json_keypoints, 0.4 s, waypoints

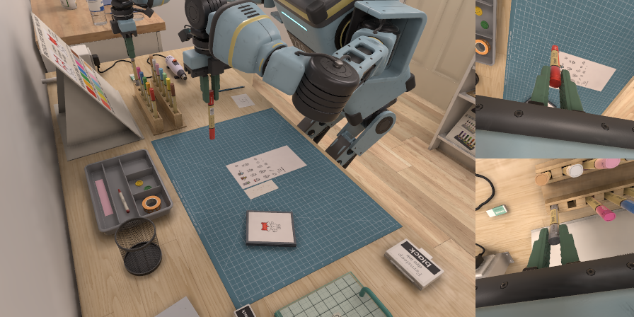R 658 -257 177, 0 0 -100, -15 99 0, 15. L 489 199 228, 0 0 -100, -97 -23 0, 15. Base. Camera 661 920 652, -25 -72 -65, -95 32 1
{"right": {"points": [657.9, -256.8, 296.9, 661.0, -273.8, 176.8, 655.7, -239.5, 176.9]}, "left": {"points": [488.9, 199.4, 347.5, 472.2, 195.3, 227.5, 506.2, 203.5, 227.6]}, "base": [0.0, 0.0, 0.000]}

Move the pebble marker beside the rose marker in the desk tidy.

{"right": {"points": [654.2, -227.8, 321.1, 655.9, -237.7, 201.1, 652.9, -217.9, 201.1]}, "left": {"points": [489.1, 199.4, 347.3, 479.5, 197.0, 227.3, 499.2, 201.7, 227.3]}, "base": [0.0, -0.1, 0.000]}
